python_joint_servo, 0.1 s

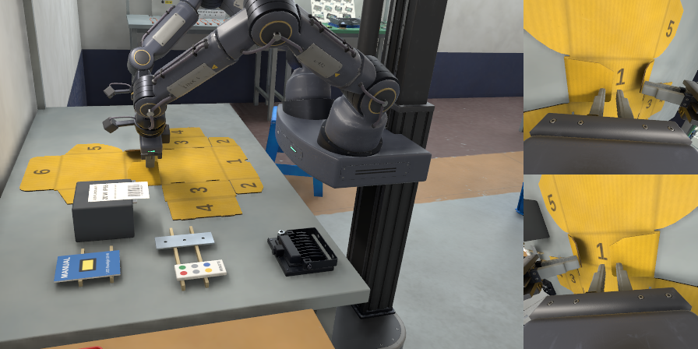R joints 8 56 16 81 -2 43 3, 554 -53 47, 0 53 -85, 0 -85 -53, 19. L joints 8 56 17 81 -4 43 4, 555 53 47, 0 -53 -85, 0 -85 53, 20. Torso joints 510. Base. Camera 622 1189 523, -28 -87 -41, -96 28 6
right.servo_j([0.132, 0.980, 0.283, 1.421, -0.043, 0.751, 0.060])
right.gripper.move(0.019)
left.servo_j([0.144, 0.985, 0.302, 1.417, -0.067, 0.757, 0.073])
left.gripper.move(0.020)
torso.move(0.510)
base.move(0.000, 0.000, 0.000)

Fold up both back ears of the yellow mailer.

right.servo_j([0.127, 0.998, 0.273, 1.421, -0.048, 0.733, 0.059])
right.gripper.move(0.020)
left.servo_j([0.146, 1.004, 0.299, 1.418, -0.069, 0.735, 0.066])
